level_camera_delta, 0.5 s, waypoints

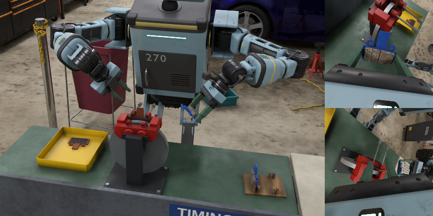R -130 604 1274, 55 75 37, 61 -66 43, 34. L 136 665 1251, -65 74 -15, -21 2 98, 90. Base. Camera 932, 1 46 89, 100 -2 0

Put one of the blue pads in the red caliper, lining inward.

R616470465503531496500 L492483501501494507490 B500500500
